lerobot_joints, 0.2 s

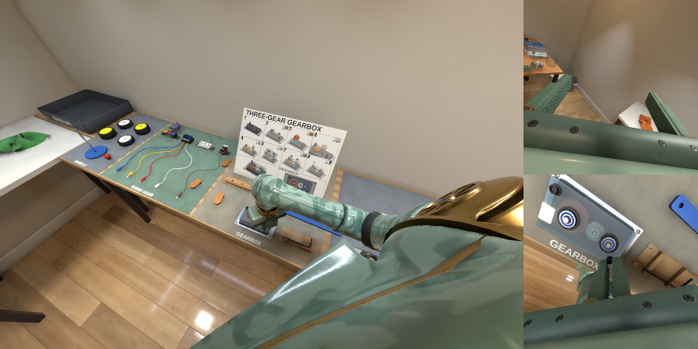R joints 14 30 -35 117 82 -133 -77, 330 -195 61, -1 1 -100, -17 -99 -1, 7. L joints 67 24 43 139 109 121 -59, 222 635 609, 32 95 -7, 91 -28 29, 110. Torso joints 427. Base. Head -31 48. Camera 106 -40 639, 57 -34 -75, -52 -85 0
{"right_j1.pos": 13.8, "right_j2.pos": 30.0, "right_j3.pos": -34.7, "right_j4.pos": 117.1, "right_j5.pos": 81.7, "right_j6.pos": -133.4, "right_j7.pos": -77.2, "right_grip.pos": 6, "left_j1.pos": 66.6, "left_j2.pos": 23.7, "left_j3.pos": 43.0, "left_j4.pos": 139.0, "left_j5.pos": 109.2, "left_j6.pos": 120.8, "left_j7.pos": -59.2, "left_grip.pos": 100, "t1.pos": 426.6, "forward.pos": 0.0, "left.pos": 0.0, "turn_left.pos": 0.0, "pan.pos": -31.3, "tilt.pos": 48.5}

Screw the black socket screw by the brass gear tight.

{"right_j1.pos": 12.7, "right_j2.pos": 28.2, "right_j3.pos": -33.0, "right_j4.pos": 117.2, "right_j5.pos": 81.2, "right_j6.pos": -135.3, "right_j7.pos": -56.0, "right_grip.pos": 0, "left_j1.pos": 66.7, "left_j2.pos": 23.8, "left_j3.pos": 43.0, "left_j4.pos": 138.9, "left_j5.pos": 109.2, "left_j6.pos": 120.9, "left_j7.pos": -59.3, "left_grip.pos": 100, "t1.pos": 426.5, "forward.pos": 0.1, "left.pos": 0.0, "turn_left.pos": 0.0, "pan.pos": -31.2, "tilt.pos": 48.4}
